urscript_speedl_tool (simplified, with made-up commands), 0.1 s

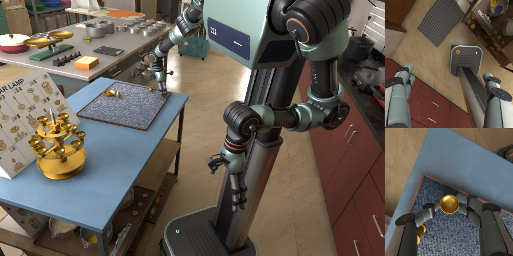R -108 707 1445, 20 98 5, 26 0 -97, 28, tips 0 -23 145, 12 22 146, -12 22 146. L 153 545 529, 0 100 0, -43 0 90, 126, tips 0 75 145, 12 -74 147, -12 -74 147. Base. Camera 1526, 6 55 83, 99 -10 0

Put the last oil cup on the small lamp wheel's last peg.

right: speedl(in_tool([0.018, 0.000, -0.088, 0.00, 0.00, 0.00]), a=5)
right: rq_move(229)
right: set_thumb([0.000, 0.000, 0.000])
right: set_index([0.000, 0.000, 0.000])
right: set_middle([0.000, 0.000, 0.000])
left: speedl(in_tool([0.000, 0.000, 0.000, 0.00, 0.00, 0.00]), a=5)
left: rq_move(0)
left: set_thumb([0.000, 0.000, 0.000])
left: set_index([0.000, 0.000, 0.000])
left: set_middle([0.000, 0.000, 0.000])
set_base([0.000, 0.000, 0.00])
